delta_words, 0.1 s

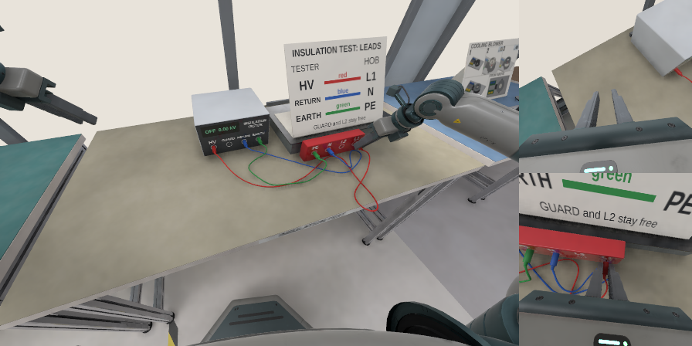R 380 405 526, -15 87 47, 95 0 31, 13. L -491 249 442, 5 83 56, 100 0 -9, 30. Base. Camera 453, 0 73 68, 100 0 0

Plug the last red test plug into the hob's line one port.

R left 4 away 8 tipaway 0 close 13 L right 0 tipaway 0 B500500500
